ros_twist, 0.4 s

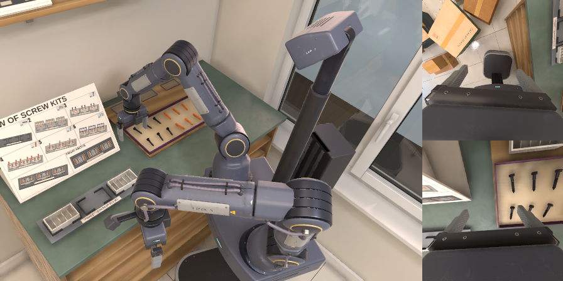R 349 -510 82, 0 0 -100, -91 -42 0, 110. L 429 118 318, 0 0 -100, 0 -100 0, 110. Base. Camera 535 535 1135, -33 -62 -71, -93 34 13

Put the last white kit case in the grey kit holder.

right_twist: {linear: {x: -0.062, y: -0.226, z: -0.001}, angular: {x: 0.00, y: 0.00, z: 0.00}}
right_gripper: {position: 0.110}
left_twist: {linear: {x: 0.000, y: -0.001, z: 0.000}, angular: {x: 0.00, y: 0.00, z: 0.00}}
left_gripper: {position: 0.110}
cmd_vel: {linear: {x: 0.000, y: 0.000}, angular: {z: 0.000}}
